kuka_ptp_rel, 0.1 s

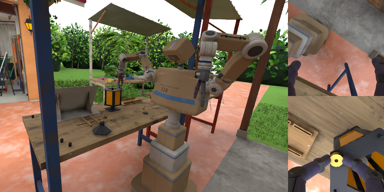R joints 38 136 -53 107 -72 31 50, 92 -630 237, 0 0 -100, 88 47 0, 17, tips 0 -16 145, 0 17 146. L joints 156 34 -121 111 -84 51 9, 314 283 360, 0 0 -100, 82 57 0, 126, tips 0 75 146, 0 -74 147. Torso joints 493. Base. Camera 978 525 515, -72 -65 -24, -69 72 9

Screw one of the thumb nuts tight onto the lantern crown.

R: PTP_REL {A1 0.21, A2 -0.24, A3 0.17, A4 -0.15, A5 -0.56, A6 -0.14, A7 5.83}
R: GRIP(2.2)
